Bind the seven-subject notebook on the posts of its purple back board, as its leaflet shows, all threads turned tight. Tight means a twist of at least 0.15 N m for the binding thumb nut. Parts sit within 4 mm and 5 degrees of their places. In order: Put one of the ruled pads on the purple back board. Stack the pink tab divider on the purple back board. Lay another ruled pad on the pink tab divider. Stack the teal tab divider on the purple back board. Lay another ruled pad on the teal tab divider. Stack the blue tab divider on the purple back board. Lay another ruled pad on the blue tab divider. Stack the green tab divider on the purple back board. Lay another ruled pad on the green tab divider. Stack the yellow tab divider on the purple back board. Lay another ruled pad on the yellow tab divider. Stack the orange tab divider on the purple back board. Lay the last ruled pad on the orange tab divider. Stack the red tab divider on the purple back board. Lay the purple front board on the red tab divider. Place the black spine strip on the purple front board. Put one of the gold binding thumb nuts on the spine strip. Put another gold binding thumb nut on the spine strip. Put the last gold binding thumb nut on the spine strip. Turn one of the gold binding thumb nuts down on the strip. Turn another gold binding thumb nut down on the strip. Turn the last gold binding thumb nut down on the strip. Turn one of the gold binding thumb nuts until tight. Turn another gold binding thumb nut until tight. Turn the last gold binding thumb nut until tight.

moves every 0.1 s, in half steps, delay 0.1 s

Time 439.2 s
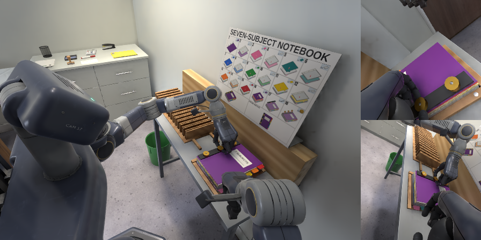C536 R532625314500600500499500600019t517524606i517570608m506544574r490541566l479539560e541625231 L541643381500600500456500590012t517473607i517436608m507456574r490460566l479461560e464618424

Lt501488495i502511494
L498498500500502500500t501488495i502512494m500500497r500500497l501500497
L498498500500522500500t502487495i503514494m500500497r500500497l501499497e514492491
L498498500500544498500m500500497
L497498497500554500500t500487495m500500497r500500497l500500498
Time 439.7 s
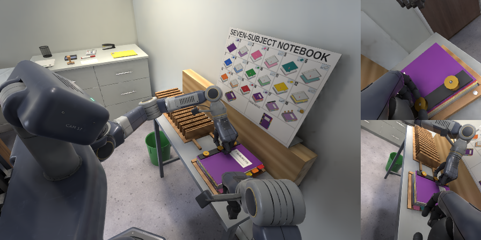C536 R532625314500600500499500600019t517524606i517570608m506544574r490541566l479539560e541625231 L542643381500600500466500594010t519471606i518436608m507456570r490460562l479461556e467617422

L495498497500552500500i502515492m500500497r500499497l500500498
L496498499500532500500
Li501514492m500500497r500499497l500499498
hold
Lm500500497r500499498l500499498
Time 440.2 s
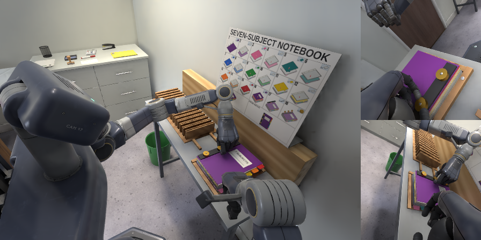C536 R532625314500600500499500600019t517524606i517570608m506544574r490541566l479539560e541625231 L541643380500600500496500600009t520471607i518437608m507456565r490459558l478460553e473616417

hold
hold
L498500500500508500500t499494497i502507496
L498500500500516500500t500499500i500501500m500500501l500500501
L498500500500518500500t500502500i500499500
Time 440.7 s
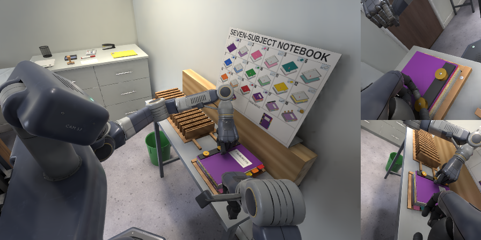C536 R532625314500600500499500600019t517524606i517570608m506544574r490541566l479539560e541625231 L541643380500600500500500600009t521471607i518437608m507456563r490458557l478459551e474616417

L498500500500518500500t499503500i500497500e515488487
L496500499500516498500t499505501i500496500
L496500499500514498500t498506500i499493500m500500503r500501502l500500501
L498500500500508500500t498503500i499493500m500500506l501502503
Lt498500499m500501507r500501506l501501503
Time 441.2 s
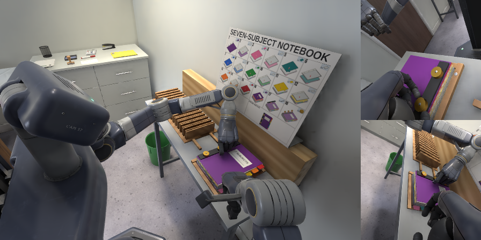C536 R532625314500600500499500600019t517524606i517570608m506544574r490541566l479539560e541625231 L541643380500600500514500599018t519477607i517431608m507456566r490459558l478459553e477614414

Lt498499499i500500499m500500506l501502503
Lm500500504l501501503
Rt499496500i499504500 Lt498505501i500497500r500500502
Rt498488505i498512506 L498494500t497512506i498488507m500500502r500500502l500500502
Rt498487508i498513509 L498490500t498513509i499490508r500500502
